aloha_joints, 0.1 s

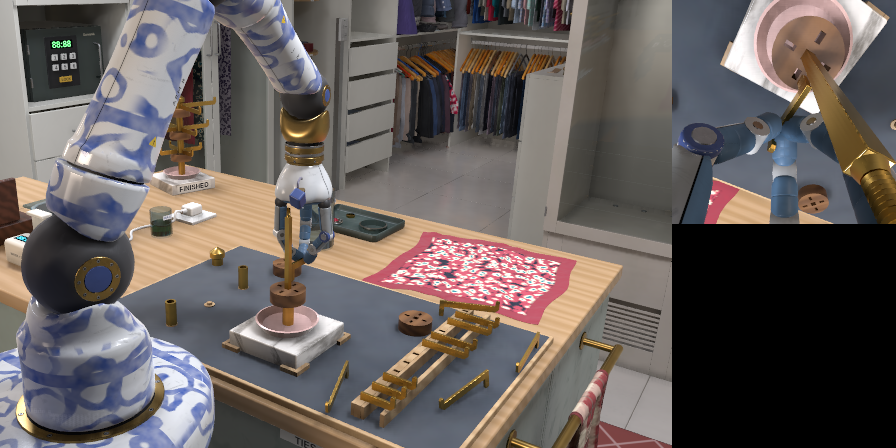R joints 17 22 23 109 -12 53 -78, 476 8 147, -3 -2 -100, 0 100 -2, 0, tips 0 -10 146, 5 4 146, -5 4 145. Torso joints 592. Base. Camera -376 -604 572, 79 51 -34, 55 -83 3
[0.304, 0.377, 0.405, 1.907, -0.209, 0.927, -1.366, 0.00, 0.000, -0.010, 0.146, 0.005, 0.004, 0.146, -0.005, 0.004, 0.145, 0.592, 0.000, 0.000, 0.000]

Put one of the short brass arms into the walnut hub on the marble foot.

[0.298, 0.404, 0.397, 1.880, -0.218, 0.957, -1.359, 0.16, 0.000, 0.011, 0.133, -0.020, -0.012, 0.124, 0.020, -0.012, 0.124, 0.592, 0.000, 0.000, 0.000]
